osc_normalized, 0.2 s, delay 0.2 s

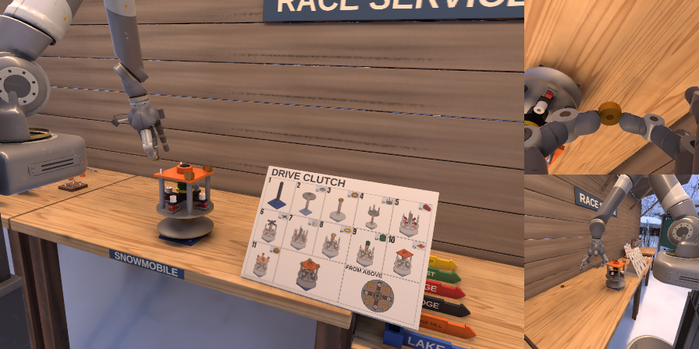R 536 33 222, 17 -14 -97, 85 53 7, 20, tips 0 -24 158, 30 96 176, 0 19 161, -30 95 176. Base. Camera -411 -714 496, 90 34 -27, 36 -93 5

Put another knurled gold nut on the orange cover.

[-0.252, -0.219, 0.072, 0.003, 0.001, -0.299, 0.94, 0.000, 0.000, 0.000, 0.000, 0.000, 0.000, 0.000, 0.000, 0.000, 0.000, 0.000, 0.000, 0.000, 0.000, 0.000]
